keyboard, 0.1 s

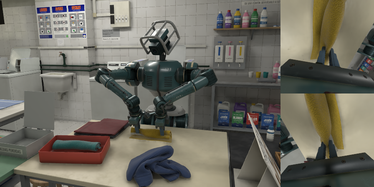R -23 536 1399, 11 94 33, -30 35 -89, 12. L 122 536 1358, 10 94 33, 28 -35 89, 14. Base. Camera 1397, 0 22 98, 100 2 0

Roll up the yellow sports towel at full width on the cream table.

R> a1 f1 s2 i3 l1 x5 L> a1 f1 s3 i3 l1 x5
